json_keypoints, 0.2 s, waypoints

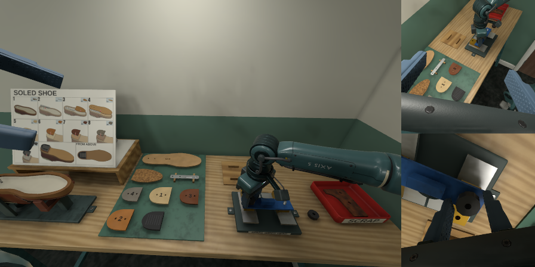R 452 -76 83, 2 0 -100, -72 69 -2, 41. L 244 238 466, 56 -61 -56, -81 -53 -23, 110. Base. Camera 117 18 530, 83 17 -54, 21 -98 0
{"right": {"points": [449.6, -75.9, 202.7, 474.0, -97.5, 83.2, 429.7, -55.0, 82.2]}, "left": {"points": [177.4, 311.3, 533.1, 191.5, 203.1, 451.0, 297.4, 272.2, 481.2]}, "base": [0.0, 0.0, 0.000]}

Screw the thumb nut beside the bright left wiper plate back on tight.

{"right": {"points": [449.6, -76.3, 202.6, 459.4, -85.4, 82.8, 444.1, -67.5, 82.5]}, "left": {"points": [177.3, 311.4, 532.8, 191.3, 203.3, 450.8, 297.3, 272.3, 480.9]}}
